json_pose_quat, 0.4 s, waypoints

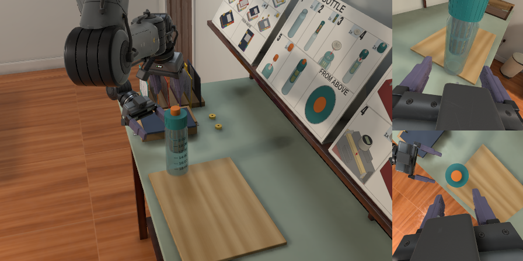R 133 -113 326, 17 25 -95, 82 -57 0, 55. L 113 8 127, 43 -84 -32, -89 -46 0, 94. Base. Camera -95 -1202 920, 22 81 -55, 96 -27 0
{"right": {"position": [0.133, -0.113, 0.326], "rotation": [0.074, -0.875, -0.459, -0.136], "gripper": 0.055}, "left": {"position": [0.113, 0.008, 0.127], "rotation": [0.306, 0.693, -0.422, 0.498], "gripper": 0.094}, "base": [0.000, 0.000, 0.000]}

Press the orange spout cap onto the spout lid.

{"right": {"position": [0.132, -0.112, 0.326]}, "left": {"position": [0.094, 0.043, 0.147], "rotation": [0.307, 0.691, -0.421, 0.501]}}
